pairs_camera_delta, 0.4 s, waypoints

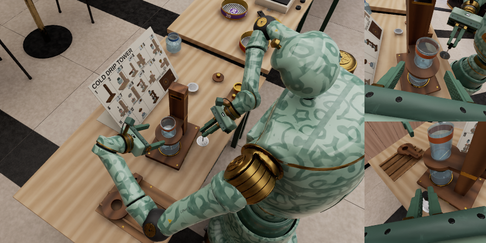R 86 41 1149, -75 57 34, -36 -78 52, 12. L -107 50 1096, 65 -17 74, 64 64 -42, 84. Base. Camera 1144, 0 -55 -84

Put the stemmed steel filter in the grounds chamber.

R: position x=-71 y=-92 z=-104 rotation rx=+0.4 ry=+12.2 rz=+18.7 grip=-12 | L: position x=-91 y=+131 z=+1 rotation rx=-0.8 ry=-5.2 rz=-6.4 | base forward=+0 left=+0 turn_left=+0.0
